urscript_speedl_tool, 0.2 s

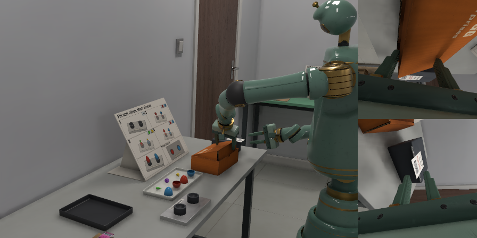R 366 554 1845, -82 28 49, -23 -96 16, 26. L 226 554 1740, 10 87 49, -88 -16 45, 69. Base. Camera 650, 1 24 97, 100 -2 0

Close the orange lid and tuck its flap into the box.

speedl(in_tool([0.000, 0.000, 0.000, 0.00, 0.00, 0.00]), a=5) # right
rq_move(195) # right
speedl(in_tool([0.001, -0.013, 0.005, 0.11, 0.00, 0.05]), a=5) # left
rq_move(96) # left
set_base([0.000, 0.000, 0.00])
